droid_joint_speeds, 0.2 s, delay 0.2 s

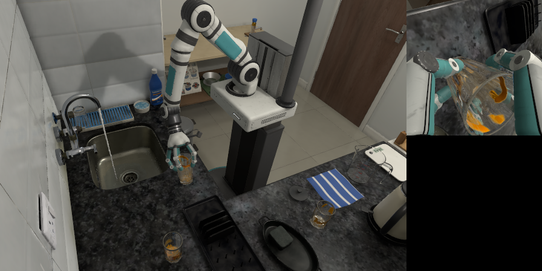R joints 2 37 132 81 45 -91, 440 163 923, 6 70 -71, 97 13 21, 62, tips 0 -37 145, 38 -14 145, 25 35 145, -21 31 146, -39 -14 145. Torso joints 763. Base. Camera 797 886 1804, -39 -64 -66, -87 49 5

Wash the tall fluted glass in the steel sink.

[0.00, -0.16, 0.05, -0.10, 0.02, 0.15, 0.70, 0.000, 0.000, 0.000, 0.000, 0.005, 0.000, 0.007, -0.006, 0.004, -0.006, -0.001, 0.000, 0.000, 0.000, 0.000, 0.000, 0.000, 0.000, 0.00]
